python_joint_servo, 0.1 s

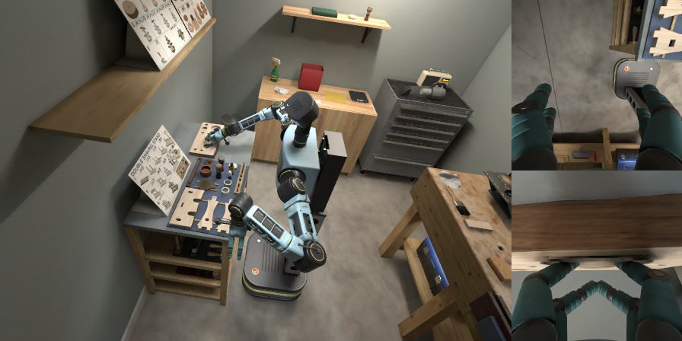R joints 50 77 -78 96 -156 21 156, 586 -431 41, 81 -1 -59, 1 100 0, 38, tips 18 -27 131, 19 27 131, -19 5 125, -19 -6 125. L joints 122 115 -97 134 -83 115 -68, 263 420 218, 0 0 -100, 0 -100 0, 112, tips 19 66 131, 19 -66 131, -19 -66 131, -19 66 131. Torso joints 689. Base. Camera 226 1024 1155, 1 -74 -67, -99 -10 11
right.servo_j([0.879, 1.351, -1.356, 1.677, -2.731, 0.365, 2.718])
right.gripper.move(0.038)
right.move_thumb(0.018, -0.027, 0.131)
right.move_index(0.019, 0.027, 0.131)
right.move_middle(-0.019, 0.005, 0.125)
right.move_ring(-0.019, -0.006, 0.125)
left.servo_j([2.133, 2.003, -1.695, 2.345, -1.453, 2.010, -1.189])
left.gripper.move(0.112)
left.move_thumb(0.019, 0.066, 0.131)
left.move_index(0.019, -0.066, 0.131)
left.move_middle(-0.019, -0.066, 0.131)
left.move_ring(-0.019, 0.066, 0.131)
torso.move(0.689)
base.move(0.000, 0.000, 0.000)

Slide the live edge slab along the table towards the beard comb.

right.servo_j([0.675, 1.435, -1.193, 1.792, -2.857, 0.375, 2.835])
right.gripper.move(0.023)
right.move_thumb(0.019, 0.000, 0.121)
right.move_index(0.019, -0.011, 0.114)
right.move_middle(-0.019, -0.008, 0.117)
right.move_ring(-0.019, 0.008, 0.117)
left.servo_j([2.132, 2.005, -1.697, 2.346, -1.456, 2.008, -1.190])
torso.move(0.690)
